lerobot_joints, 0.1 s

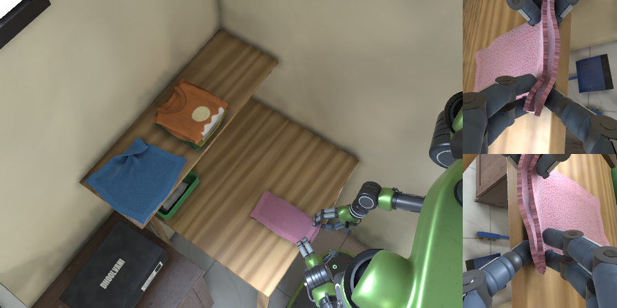R joints -13 -37 107 25 -61 -21, 287 -77 824, 65 53 -54, 64 0 77, 5, tips 0 -12 147, 12 11 147, -12 8 148. L joints -40 -34 105 19 -53 8, 284 17 824, 65 -53 -54, -64 0 -77, 3, tips 0 8 147, 12 -11 147, -12 -12 147. Torso joints 735. Base. Camera 183 499 2493, 28 -34 -90, -81 -58 -4
{"right_j1.pos": -13.5, "right_j2.pos": -37.3, "right_j3.pos": 106.7, "right_j4.pos": 25.4, "right_j5.pos": -60.7, "right_j6.pos": -20.5, "right_grip.pos": 4, "right_thumb_x.pos": 0.0, "right_thumb_y.pos": -12.1, "right_thumb_z.pos": 146.9, "right_index_x.pos": 11.5, "right_index_y.pos": 10.6, "right_index_z.pos": 147.2, "right_middle_x.pos": -11.5, "right_middle_y.pos": 8.4, "right_middle_z.pos": 148.3, "left_j1.pos": -39.6, "left_j2.pos": -33.9, "left_j3.pos": 105.3, "left_j4.pos": 18.7, "left_j5.pos": -53.0, "left_j6.pos": 7.9, "left_grip.pos": 2, "left_thumb_x.pos": 0.0, "left_thumb_y.pos": 8.3, "left_thumb_z.pos": 146.7, "left_index_x.pos": 11.5, "left_index_y.pos": -11.4, "left_index_z.pos": 147.3, "left_middle_x.pos": -11.5, "left_middle_y.pos": -11.9, "left_middle_z.pos": 147.1, "t1.pos": 735.0, "forward.pos": 0.0, "left.pos": 0.0, "turn_left.pos": 0.0}

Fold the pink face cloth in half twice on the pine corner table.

{"right_j1.pos": -13.9, "right_j2.pos": -37.4, "right_j3.pos": 106.2, "right_j4.pos": 25.4, "right_j5.pos": -60.0, "right_j6.pos": -20.4, "right_grip.pos": 0, "right_thumb_x.pos": 0.0, "right_thumb_y.pos": -9.3, "right_thumb_z.pos": 145.6, "right_index_x.pos": 11.5, "right_index_y.pos": 4.1, "right_index_z.pos": 146.7, "right_middle_x.pos": -11.5, "right_middle_y.pos": 1.2, "right_middle_z.pos": 146.8, "left_j1.pos": -40.2, "left_j2.pos": -34.0, "left_j3.pos": 104.9, "left_j4.pos": 18.6, "left_j5.pos": -52.4, "left_j6.pos": 8.4, "left_grip.pos": 0, "left_thumb_x.pos": 0.0, "left_thumb_y.pos": 3.3, "left_thumb_z.pos": 145.2, "left_index_x.pos": 11.5, "left_index_y.pos": -4.9, "left_index_z.pos": 146.8, "left_middle_x.pos": -11.5, "left_middle_y.pos": -5.4, "left_middle_z.pos": 146.6, "t1.pos": 735.0, "forward.pos": 0.0, "left.pos": 0.0, "turn_left.pos": 0.0}
